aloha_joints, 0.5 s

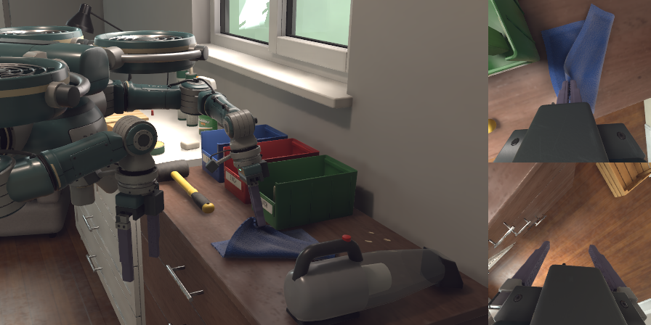R joints 85 45 -73 102 -91 103 -125, 349 -190 964, 0 0 -100, 0 -100 0, 80. L joints 87 40 -93 86 79 -75 82, 446 185 900, 24 -3 -97, 53 -83 16, 3. Torso joints 531. Camera 810 -965 1445, -32 89 -32, 94 34 1
[1.521, 0.699, -1.618, 1.507, 1.374, -1.301, 1.427, 0.04, 1.477, 0.793, -1.279, 1.772, -1.591, 1.804, -2.175, 1.00, 0.531]

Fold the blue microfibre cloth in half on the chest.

[1.521, 0.766, -1.623, 1.756, 1.331, -1.341, 1.985, 0.00, 1.474, 0.794, -1.280, 1.774, -1.594, 1.801, -2.174, 1.00, 0.532]
